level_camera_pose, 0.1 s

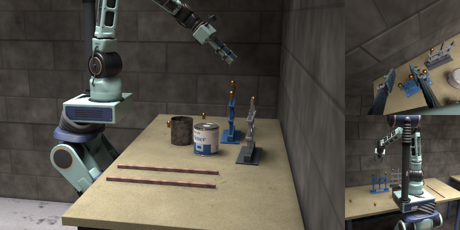R 249 182 1858, 72 67 -20, -38 13 -91, 49. Base. Camera 533, 0 23 97, 100 0 0
R562545715572567480462513409049 B500500500

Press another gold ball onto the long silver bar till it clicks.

R559549728575565490477513404049
